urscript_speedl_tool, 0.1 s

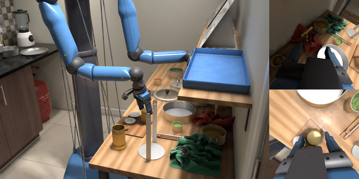R 44 664 1215, 22 97 13, 54 0 -84, 70. L 351 578 1295, 17 58 -80, -98 1 -20, 78. Base. Camera 740, -1 41 91, 100 2 0

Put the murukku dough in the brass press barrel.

speedl(in_tool([0.000, 0.000, 0.000, 0.00, 0.00, 0.00]), a=5) # right
rq_move(66) # right
speedl(in_tool([0.000, 0.000, 0.000, 0.00, 0.00, 0.00]), a=5) # left
rq_move(44) # left
set_base([0.000, 0.000, 0.00])
